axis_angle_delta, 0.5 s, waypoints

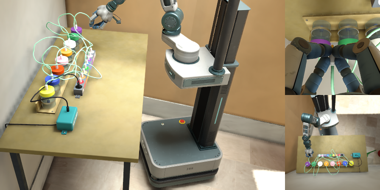R 539 -386 166, 59 -25 -77, 77 47 43, 13, tips 0 -14 155, 11 0 154, 0 18 157, -18 0 157. Base. Camera 734 1453 1049, -23 -76 -61, -97 24 6

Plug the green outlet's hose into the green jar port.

position: 8.3 0.3 1.0; rotation: 0.87 -0.20 -0.45 1.4; gripper: 0.0; thumb: 0.0 0.0 0.0; index: -0.1 0.0 0.0; middle: 0.0 -0.7 -0.3; ring: 0.7 0.0 -0.3
base: 0.0 0.0 0.0
